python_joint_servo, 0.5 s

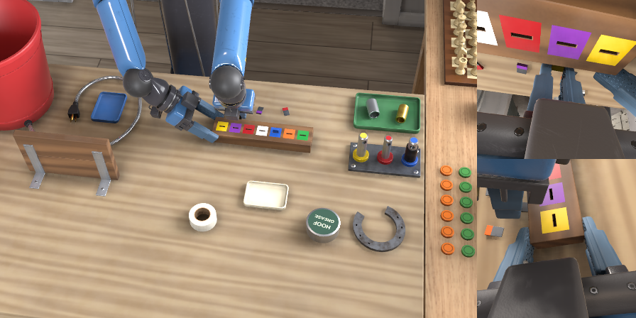R joints -22 22 41 62 -50 -96, 512 124 26, 13 78 -61, 99 -16 0, 60. L joints -5 25 51 -2 -100 -4, 468 185 31, -42 7 -91, -17 -99 0, 13. Torso joints 799. Camera 1647 279 1338, -62 -6 -79, -2 100 -5
right.servo_j([-0.388, 0.385, 0.710, 1.087, -0.865, -1.670])
right.gripper.move(0.060)
left.servo_j([-0.096, 0.433, 0.884, -0.032, -1.753, -0.074])
left.gripper.move(0.013)
torso.move(0.799)

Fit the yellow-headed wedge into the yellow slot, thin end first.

right.servo_j([-0.391, 0.389, 0.698, 1.087, -0.859, -1.675])
right.gripper.move(0.050)
left.servo_j([-0.091, 0.293, 1.199, -0.020, -1.740, -0.080])
left.gripper.move(0.012)
